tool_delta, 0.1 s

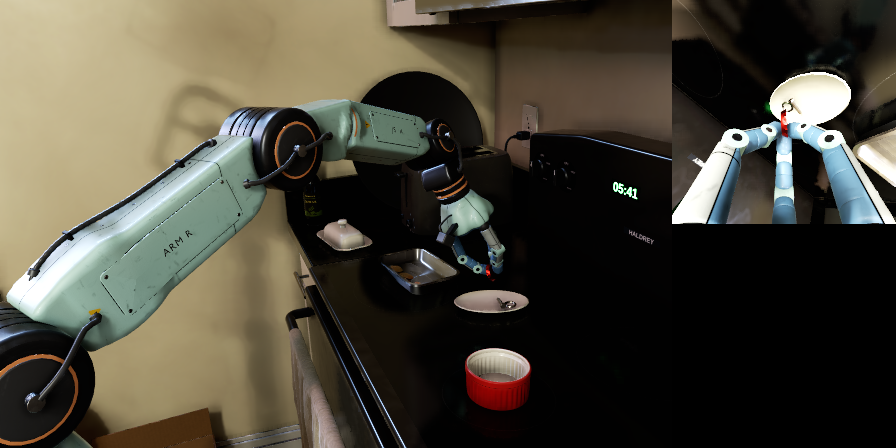R 249 431 960, 44 90 -3, -38 21 90, 1, tips 0 -9 147, 8 6 147, -6 4 146. Camera 1435, -3 33 95, 100 8 0

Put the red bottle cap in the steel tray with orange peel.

R500506499499500501499t500509496i489491493m508498496
